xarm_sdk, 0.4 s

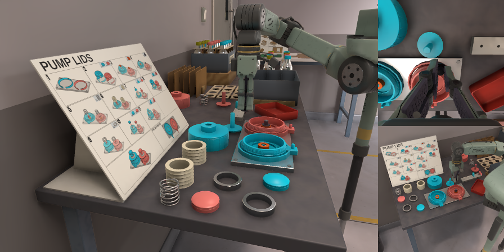R 567 -6 85, 0 -1 -100, -27 -96 1, 10. Base. Camera 712 797 315, 4 -94 -35, -100 -3 -2
arm.set_servo_cartesian([567.3, -5.6, 84.5, 179.7, -0.1, -15.4])
arm.set_gripper_position(69)
base.move(0.0, 0.0, 0.0)

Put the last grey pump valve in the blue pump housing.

arm.set_servo_cartesian([556.8, 91.2, 87.7, 180.0, 0.0, -15.4])
arm.set_gripper_position(57)
base.move(-0.1, 0.1, 0.0)
